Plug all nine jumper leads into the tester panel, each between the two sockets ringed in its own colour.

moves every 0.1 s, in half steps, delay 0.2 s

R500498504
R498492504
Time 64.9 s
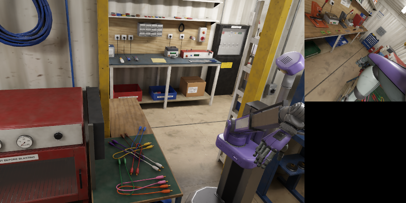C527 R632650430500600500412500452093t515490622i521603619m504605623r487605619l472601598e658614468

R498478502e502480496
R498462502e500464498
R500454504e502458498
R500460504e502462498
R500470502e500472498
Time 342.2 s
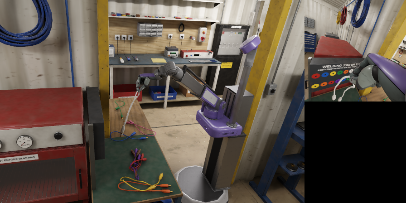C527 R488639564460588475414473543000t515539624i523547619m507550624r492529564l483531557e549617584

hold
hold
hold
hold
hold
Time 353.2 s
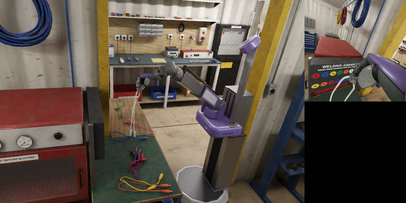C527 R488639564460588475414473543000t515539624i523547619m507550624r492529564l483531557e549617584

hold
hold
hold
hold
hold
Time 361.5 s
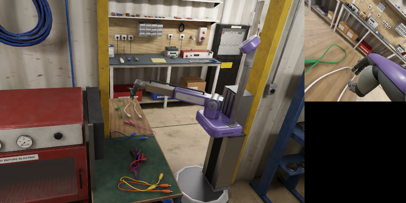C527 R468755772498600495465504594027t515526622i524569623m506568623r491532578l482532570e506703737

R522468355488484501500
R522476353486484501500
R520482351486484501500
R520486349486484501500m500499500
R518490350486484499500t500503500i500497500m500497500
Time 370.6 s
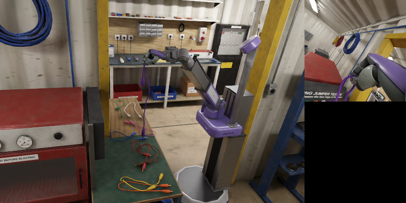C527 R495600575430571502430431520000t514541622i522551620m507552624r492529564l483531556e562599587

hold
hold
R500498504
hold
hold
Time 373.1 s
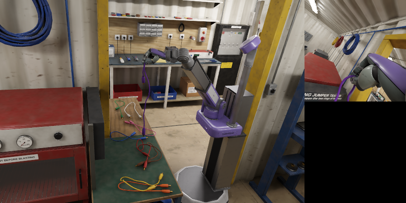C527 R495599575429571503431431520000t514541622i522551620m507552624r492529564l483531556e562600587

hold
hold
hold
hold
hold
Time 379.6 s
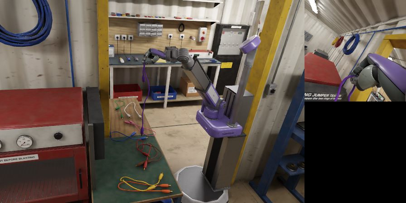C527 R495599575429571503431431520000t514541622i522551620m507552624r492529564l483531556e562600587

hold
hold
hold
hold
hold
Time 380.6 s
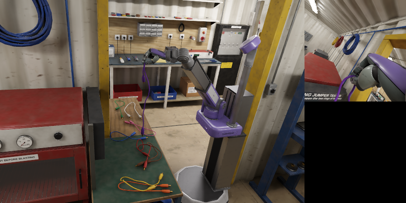C527 R495599575429571503431431520000t514541622i522551620m507552624r492529564l483531556e562600587

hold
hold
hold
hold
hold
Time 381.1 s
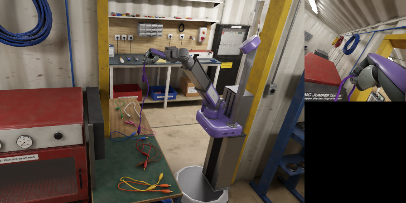C527 R495599575429571503431431520000t514541622i522551620m507552624r492529564l483531556e562600587

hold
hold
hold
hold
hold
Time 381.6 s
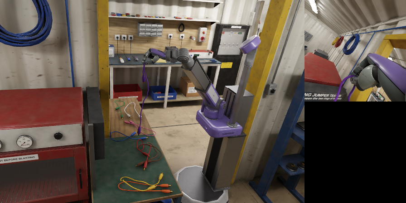C527 R495599575429571503431431520000t514541622i522551620m507552624r492529564l483531556e562600587

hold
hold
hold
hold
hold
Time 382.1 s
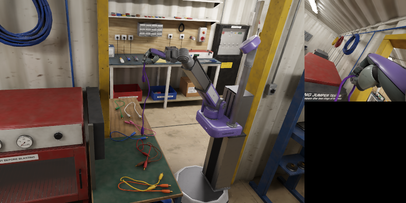C527 R495599575429571503431431520000t514541622i522551620m507552624r492529564l483531556e562600587

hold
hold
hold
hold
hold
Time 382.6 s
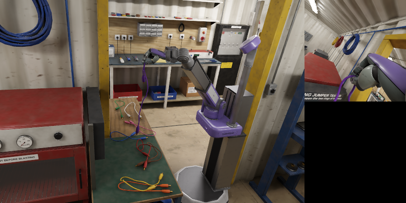C527 R495599575429571503431431520000t514541622i522551620m507552624r492529564l483531556e562600587

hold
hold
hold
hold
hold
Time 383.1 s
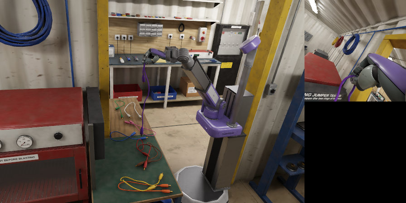C527 R495599575429571503431431520000t514541622i522551620m507552624r492529564l483531556e562600587

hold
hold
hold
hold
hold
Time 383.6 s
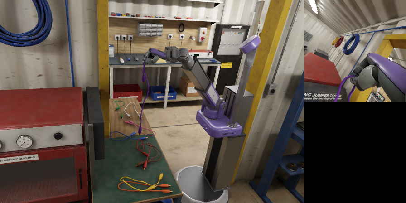C527 R495599575429571503431431520000t514541622i522551620m507552624r492529564l483531556e562600587

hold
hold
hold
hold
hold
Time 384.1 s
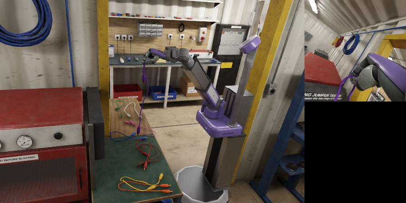C527 R495599575429571503431431520000t514541622i522551620m507552624r492529564l483531556e562600587

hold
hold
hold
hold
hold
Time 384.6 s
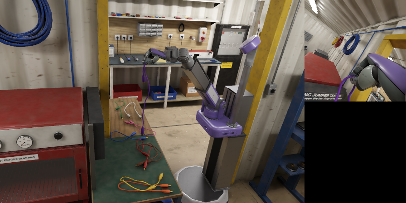C527 R495599575429571503431431520000t514541622i522551620m507552624r492529564l483531556e562600587

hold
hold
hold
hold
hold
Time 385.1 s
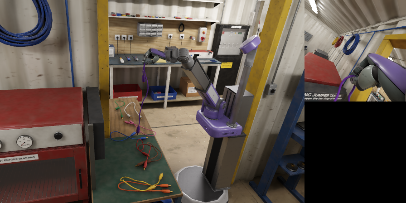C527 R495599575429571503431431520000t514541622i522551620m507552624r492529564l483531556e562600587

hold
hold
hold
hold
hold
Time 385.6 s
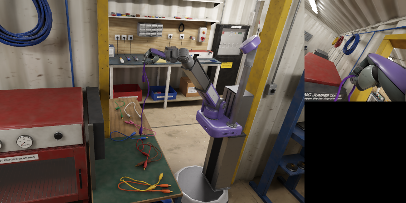C527 R495599575429571503431431520000t514541622i522551620m507552624r492529564l483531556e562600587

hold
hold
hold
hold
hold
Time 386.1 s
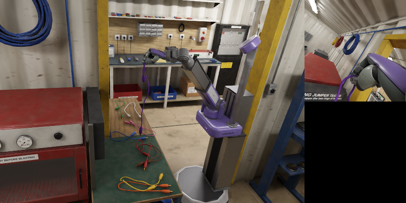C527 R495599575429571503431431520000t514541622i522551620m507552624r492529564l483531556e562600587

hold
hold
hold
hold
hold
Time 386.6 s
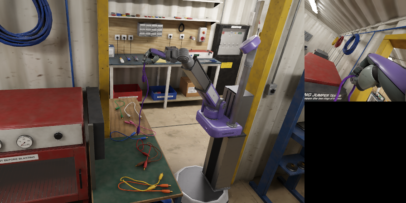C527 R495599575429571503431431520000t514541622i522551620m507552624r492529564l483531556e562600587

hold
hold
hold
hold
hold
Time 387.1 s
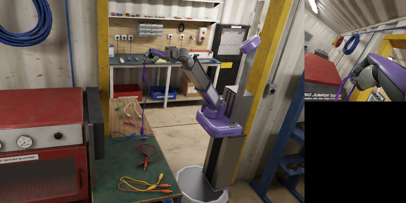C527 R495599575429571503431431520000t514541622i522551620m507552624r492529564l483531556e562600587

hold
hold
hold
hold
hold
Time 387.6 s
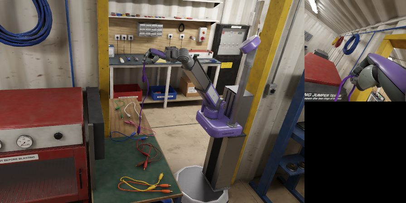C527 R495599575429571503431431520000t514541622i522551620m507552624r492529564l483531556e562600587

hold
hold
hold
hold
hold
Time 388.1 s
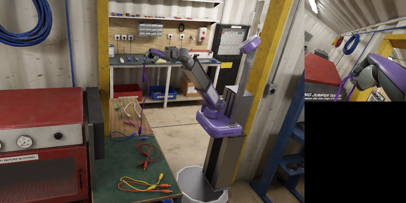C527 R495599575429571503431431520000t514541622i522551620m507552624r492529564l483531556e562600587

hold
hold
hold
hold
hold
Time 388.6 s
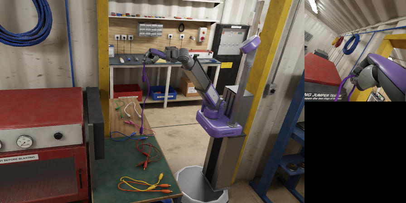C527 R495599575429571503431431520000t514541622i522551620m507552624r492529564l483531556e562600587

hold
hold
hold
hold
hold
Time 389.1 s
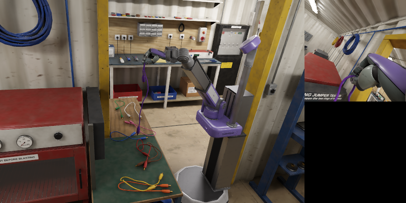C527 R495599575429571503431431520000t514541622i522551620m507552624r492529564l483531556e562600587

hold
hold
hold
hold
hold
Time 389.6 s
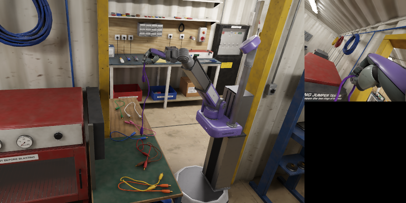C527 R495599575429571503431431520000t514541622i522551620m507552624r492529564l483531556e562600587

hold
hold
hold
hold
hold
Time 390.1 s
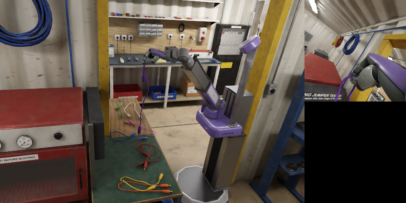C527 R495599575429571503431431520000t514541622i522551620m507552624r492529564l483531556e562600587

R503500510
R506504516500498500500
R511508527500496500500
R514514539500496498500
R517522553500494498500
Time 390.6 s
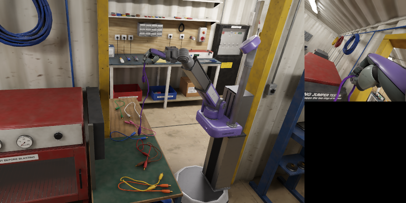C527 R495600576429571502431431519000t514541622i522551620m507552624r492529564l483531556e563601590

R520532562500494498500
R523544574500492498500
R526554580500490496500
R529568588499488494500
R529580590499488494500
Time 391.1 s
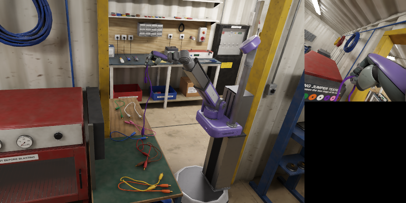C527 R500609591430572498429431515000t514541622i522551620m507552624r492529564l483531556e569610607

R524594586501488494500
R520604578501490492500
R507610570501490490500
R492612559503492490500
R474612545503494492500
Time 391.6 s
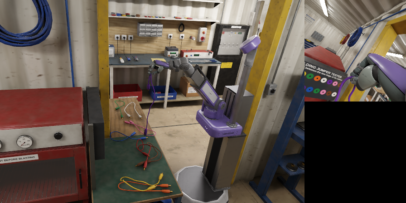C527 R506632611435575491424435508000t514541622i522551620m507552624r492529564l483531556e574632631

R459614530503494492500
R441612518503494492500
R430608507503496494500
R418608500504496496500
R411604492504494496500
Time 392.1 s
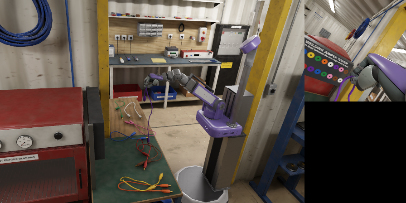C527 R496662619441580489419441501000t514541622i522551620m507552624r492529564l483531556e565654638

R404602485502494496500
R401602477502494498500
R407604473502492498500
R414606466502492498500
R424604461500492498500
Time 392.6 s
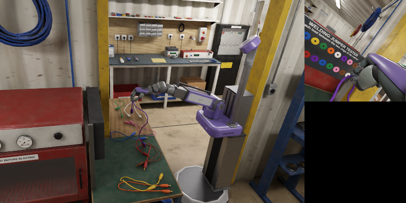C527 R472689615444582488418443495000t514541622i522551620m507551624r492529564l483531556e542674636

R436602458500490498500
R448596459502490498500
R458588462502492498500
R468576463502494498500
R475564468500494498500
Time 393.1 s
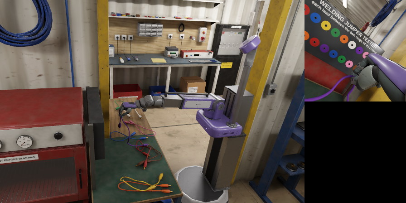C527 R455716605447584485417446488000t514541622i522551620m507551624r492529564l483531556e526694629

R483550473
R488538479500496498500
R495524486
R497512492502498500500
R502504498
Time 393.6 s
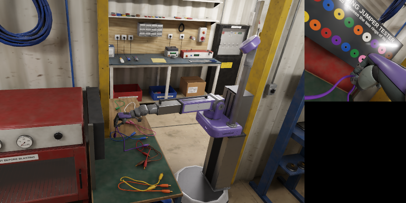C527 R450730597450585483416447485000t514541622i522551620m507551624r492529564l483531556e520704624

hold
hold
hold
hold
hold
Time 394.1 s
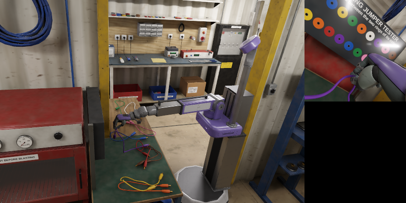C527 R449732596450585484417447484000t514541622i522551620m507551624r492529564l483531556e520705624

hold
hold
hold
hold
hold
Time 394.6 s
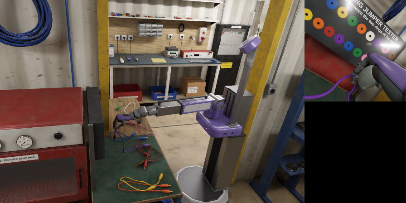C527 R449732596450585484417447484000t514541622i522551620m507551624r492529564l483531556e520705624

hold
hold
hold
hold
hold
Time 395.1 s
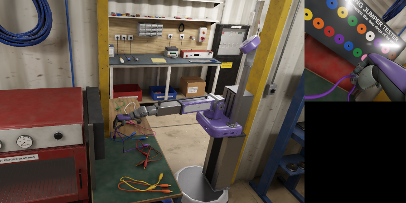C527 R449732596450585484417447484000t514541622i522551620m507551624r492529564l483531556e520705624

hold
R502510500
R504524496500498500500
R505548489502498498500
R508568481504498496500
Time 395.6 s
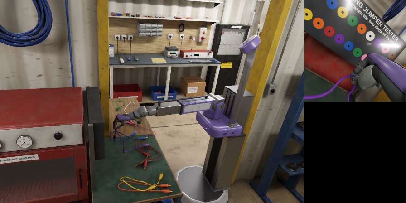C527 R450733596450585484417447484000t514541622i522551620m507551624r492529564l483531556e520707623

R513582467505496493500
R517580450507494491500
R522574438507494491500
R524570431507496489500
R524572435507496487500
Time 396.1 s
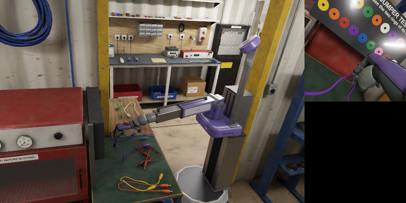C527 R452752587454588486415452479000t514541622i522551620m507551624r492529564l483531556e520720614

R521576442507498487500
R518578456505498487500
R511578471503500490500
R507560485503500492500
R503538494501500494500
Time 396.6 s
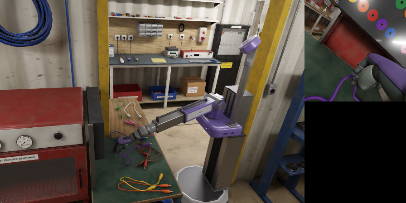C527 R458772573464593490411463475000t514541622i522551620m507551624r492529564l483531556e520733601

R502516500
hold
hold
hold
hold
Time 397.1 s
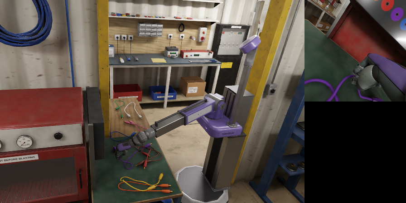C527 R458780571467594491410466474000t514541622i522551620m507551624r492529564l483531556e520737600

hold
hold
hold
hold
hold
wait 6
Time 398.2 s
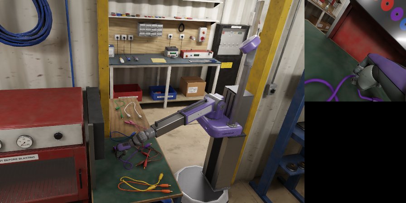C527 R458780571467594491410466474000t514541622i522551620m507551624r492529564l483531556e519737600

hold
hold
Rt505527486i498488495m497485491r499500500l500500502
Rt503512494i501500500m499497496r499500503
Rt501492499i502514503m500514500r499500506l500500508
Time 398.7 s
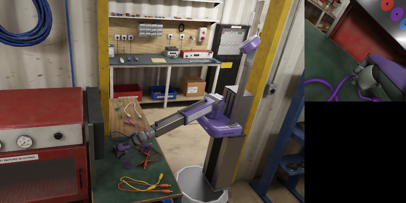C527 R458780571467594491410466474000t514541622i522551620m507551624r492529564l483531556e519737600

Rt502484500i503518503m499517499r500502511l500501512
Rt501480501i503520502m499520499r500502509
Rt500487501i501510500m499510499r500502506
Rm500504500r500501503l500502504
Rl500501502
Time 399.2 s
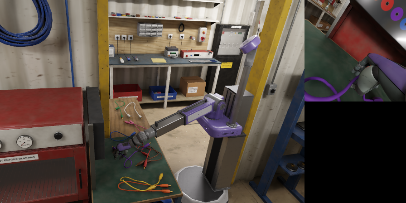C527 R458780571467594491410466474028t515526622i523570623m506570622r492531576l482531568e519737600

R502492504500500498500i500499500l500501502
R500480504502500496500t500501500
R500460504503500490500
R503434506504500484500
R510410517506500481500
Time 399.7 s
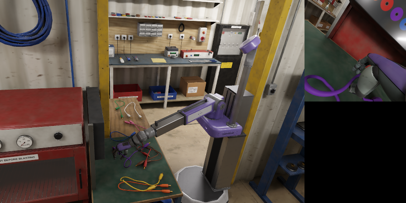C527 R458778571469595491409468474032t515524622i524571623m507571623r492531578l482532570e518733600

R519390534510500481500
R528384560514502483500
R534398585517502486500
R537422609519502492500
R536444625522502496500
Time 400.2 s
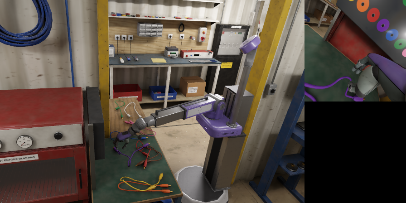C527 R463754580484599500405485473031t515524622i524570623m507571623r492531578l482532570e518706606

R535460635524502496500
R531474640524502496500
R529486640522502496500
R527494640522502498500
R523498630520502498500
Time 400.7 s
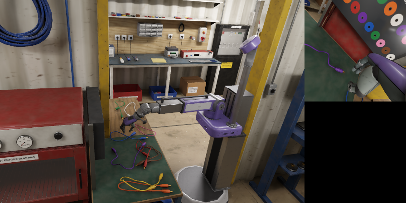C527 R471743612488598518404494472031t515524622i524570623m507571623r492531578l482532570e526696628

R519502613518502496500
R512504587514502497500
R510504559510500499500
R505502534
R504500516
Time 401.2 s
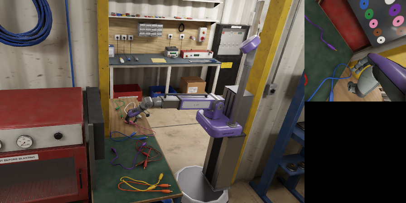C527 R476743640491595531404500473031t515524622i524570623m507571623r492531578l482532570e530697644

hold
hold
hold
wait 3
B502502500
B506509500
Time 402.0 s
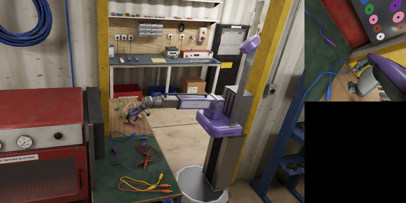C527 R476743643490594533404500472031t515524622i524570623m507571623r492531578l482532570e531697645

R500500500 B514521500
R500500496 B522532500
B528542500
B532548500
B536553500
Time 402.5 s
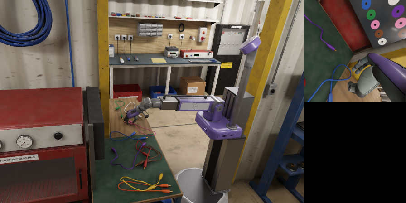C527 R472743629490594532404500472031t515524622i524570623m507571623r492531578l482532570e526697631

B537553500
B535552500
B531546501
B526539501
B520529500
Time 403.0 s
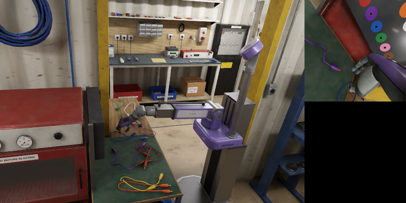C527 R462743598491594533404500472031t515524622i524570623m507571623r492531578l482532570e516697601

B512518500
hold
hold
hold
hold
